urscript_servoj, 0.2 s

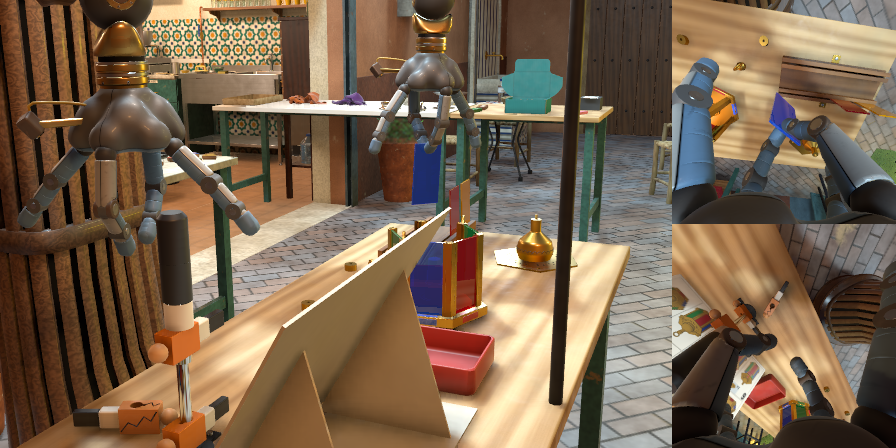R joints 89 89 -118 133 69 -71 -56, 417 -427 238, 0 0 -100, -25 97 0, 35, tips 0 -27 179, 146 0 157, 0 27 179, -146 0 158. L joints 63 95 -116 122 81 -65 22, 534 309 255, -2 -3 -100, -79 61 0, 0, tips 0 9 178, 119 0 176, 0 -8 178, -119 0 176. Torso joints 523. Base. Camera 1033 -1124 474, -43 87 -24, 90 44 -2
servoj([1.5469, 1.5543, -2.0616, 2.3229, 1.2035, -1.2309, -0.9813]) # right
rq_move(210) # right
set_thumb([0.000, -0.027, 0.179]) # right
set_index([0.146, 0.000, 0.157]) # right
set_middle([0.000, 0.027, 0.179]) # right
set_ring([-0.146, 0.000, 0.158]) # right
servoj([1.0949, 1.6501, -2.0294, 2.1310, 1.4201, -1.1301, 0.3890]) # left
rq_move(255) # left
set_thumb([0.000, 0.009, 0.178]) # left
set_index([0.119, 0.000, 0.176]) # left
set_middle([0.000, -0.008, 0.178]) # left
set_ring([-0.119, 0.000, 0.176]) # left
set_torso([0.523])
set_base([0.000, 0.000, 0.0000])

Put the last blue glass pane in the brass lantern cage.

servoj([1.5476, 1.5509, -2.0657, 2.3205, 1.1990, -1.2284, -0.9823]) # right
set_index([0.146, 0.000, 0.158]) # right
set_middle([0.000, 0.027, 0.178]) # right
set_ring([-0.146, 0.000, 0.157]) # right
servoj([0.9653, 1.6559, -1.9758, 2.0676, 1.5052, -1.1597, 0.2024]) # left
set_thumb([0.000, -0.013, 0.163]) # left
set_index([0.117, 0.000, 0.177]) # left
set_middle([0.000, 0.024, 0.152]) # left
set_ring([-0.116, 0.000, 0.177]) # left
set_torso([0.525])
set_base([0.000, 0.000, -0.0003])
